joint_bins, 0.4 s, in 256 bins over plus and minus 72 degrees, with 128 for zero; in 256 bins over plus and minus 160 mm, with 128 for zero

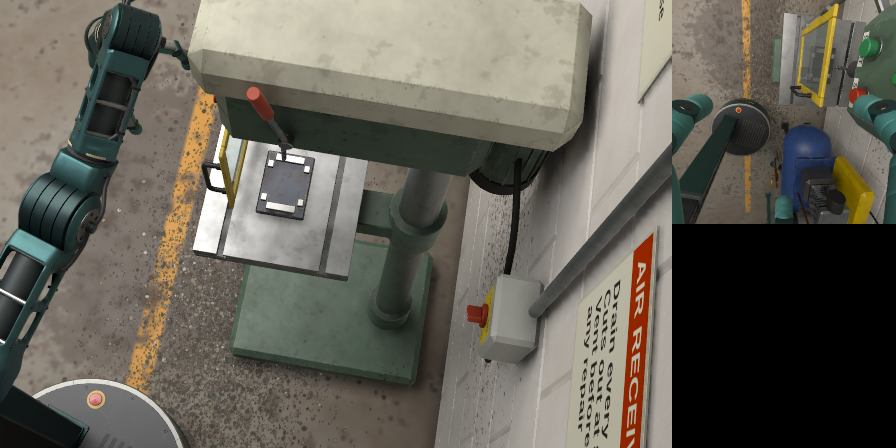R joints -90 97 30 37 -110 114, 29 598 1400, 9 9 -99, 99 -14 8, 134, tips 0 -76 153, 65 37 153, -65 37 153. Torso joints 797. Camera 595 87 2753, -13 31 -94, 89 46 3

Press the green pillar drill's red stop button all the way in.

116 116 149 104 133 138 213 128 131 128 124 126 128 132 126 128 128
